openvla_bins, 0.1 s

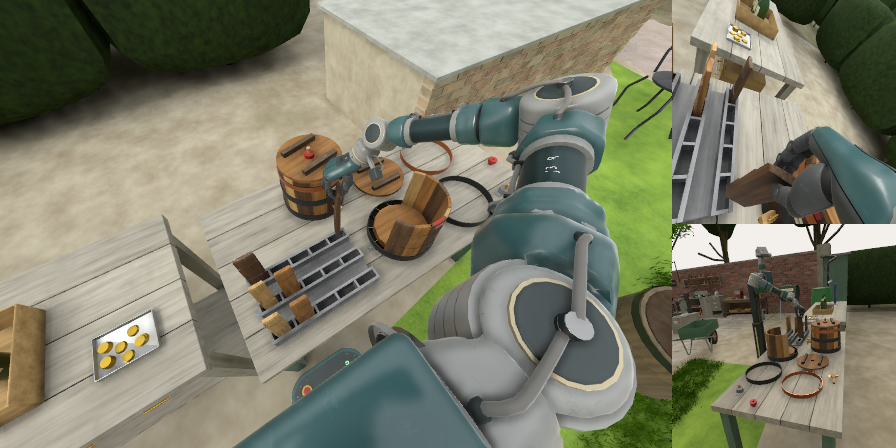R 5 -95 732, 0 54 84, -100 0 0, 9, tips 15 34 124, 25 58 125, 6 59 125, -10 42 56, -22 42 51. Base. Head -31 58. Camera 836, 0 -53 -85

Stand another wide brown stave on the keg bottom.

141 118 134 128 142 151 0 128 128 128 128 128 128 128 128 128 128 128 128 128 128 128 128 128 128 128 128
